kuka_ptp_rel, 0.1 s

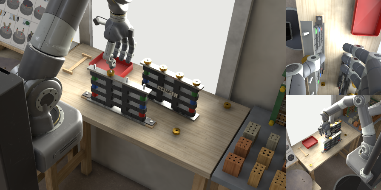R joints 12 28 27 111 -31 52 7, 554 86 1023, 0 0 -100, 100 6 0, 40, tips 0 -32 176, 30 30 178, 0 31 178, -30 31 178. Torso joints 846. Base. Camera -554 -716 1975, 66 40 -63, 56 -83 6

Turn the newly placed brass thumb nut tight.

PTP_REL {A1 1.51, A2 -0.84, A3 -0.13, A4 1.57, A5 0.57, A6 -0.93, A7 -1.26}
GRIP(39.1)
SET_thumb({thumb_x 0.0, thumb_y -1.8, thumb_z 0.0})
